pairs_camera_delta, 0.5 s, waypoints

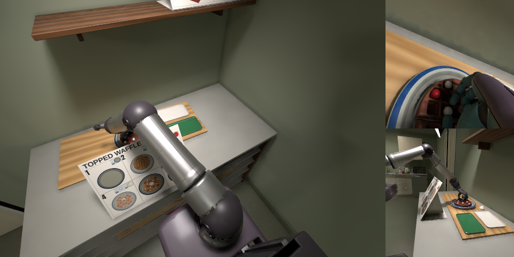R -400 35 975, -1 65 76, -7 -76 64, 9, tips 18 30 106, 18 63 108, 7 44 69, -10 41 61, -22 40 56. Base. Camera 808, 0 -65 -76

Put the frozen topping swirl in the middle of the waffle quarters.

position x=+0 y=-17 z=-20 rotation rx=+0.0 ry=+0.5 rz=+0.3 grip=+1 thumb thumb_x=+0 thumb_y=+0 thumb_z=+0 index index_x=-1 index_y=+0 index_z=+0 middle middle_x=+0 middle_y=+0 middle_z=+5 ring ring_x=+0 ring_y=+0 ring_z=+4 little little_x=+1 little_y=-1 little_z=+3 | base forward=+0 left=+0 turn_left=+0.0
